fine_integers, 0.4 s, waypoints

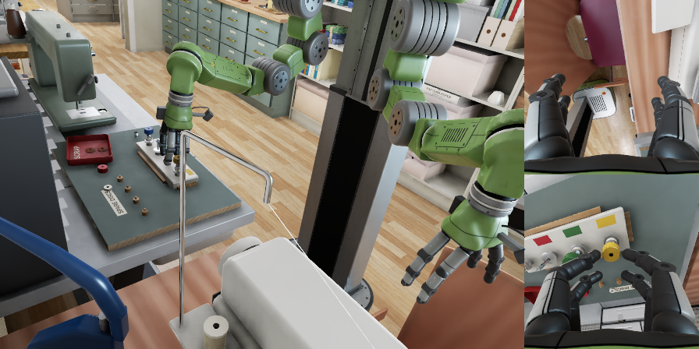R 486 -166 105, 13 -4 -99, 26 97 0, 30, tips 18 -22 147, 18 23 147, -18 22 146, -18 -23 146. L 332 527 181, 0 0 -100, 96 -28 0, 126, tips 18 74 147, 18 -74 147, -18 -74 147, -18 74 147. Base. Camera 904 659 625, -58 -63 -52, -78 61 12
48578,-16561,10467,3963,29778,-334,2956,1810,-2245,14714,1842,2311,14684,-1842,2240,14635,-1842,-2251,14632,33239,52662,18097,25080,18904,5,12610,1842,7400,14657,1842,-7408,14654,-1842,-7408,14654,-1842,7408,14653,0,0,0

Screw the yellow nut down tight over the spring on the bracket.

48345,-15143,10498,-9022,28668,670,3005,1810,-2240,14717,1842,2303,14709,-1842,2269,14630,-1842,-2265,14627,33259,52664,18089,25086,18908,4,12610,1842,7401,14657,1842,-7409,14653,-1842,-7408,14653,-1842,7408,14653,17,1,-1
